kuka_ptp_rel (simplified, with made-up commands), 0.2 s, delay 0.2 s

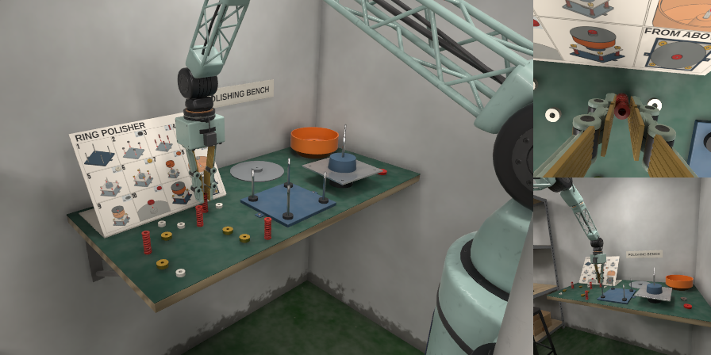R joints 3 59 85 0 36 0, 924 -49 63, 0 0 -100, -5 -100 0, 18. Torso joints 227. Base. Camera -85 608 625, 68 -62 -39, -67 -74 1

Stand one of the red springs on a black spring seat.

PTP_REL {A1 2.17, A2 -1.59, A3 0.55, A4 0.01, A5 1.03, A6 -2.17}
GRIP(7.9)
